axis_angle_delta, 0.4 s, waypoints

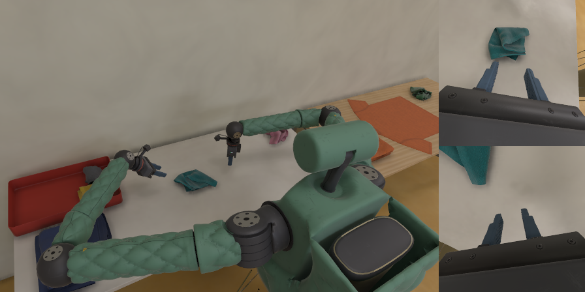R 674 -78 926, 0 0 -100, 84 -54 0, 35. L 697 303 978, 1 -76 -65, -99 -8 8, 50. Base. Camera -257 599 1990, 64 -41 -65, -48 -88 9

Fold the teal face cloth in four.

right position: -0.4 1.9 -0.4; rotation: -0.11 0.07 0.99 2.7
left position: 0.0 1.0 0.3; rotation: -0.13 -0.71 -0.69 6.0
